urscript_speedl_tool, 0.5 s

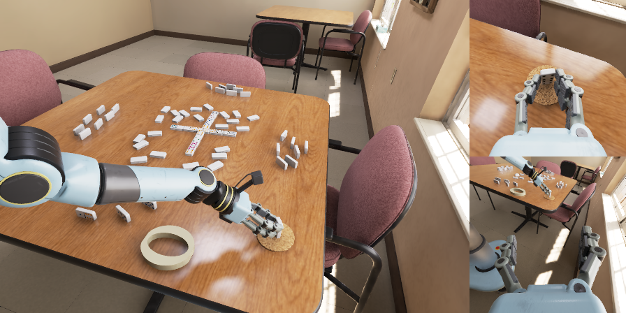R 170 397 -154, -8 28 96, 97 -20 14, 104. L 122 550 488, 81 58 4, 6 -1 -100, 27. Camera 1345, 2 57 82, 100 -4 0

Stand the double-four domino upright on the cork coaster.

speedl(in_tool([0.000, 0.000, 0.000, 0.00, 0.00, 0.00]), a=5) # right
rq_move(0) # right
speedl(in_tool([0.000, 0.000, 0.000, -0.01, -0.01, -0.01]), a=5) # left
rq_move(141) # left
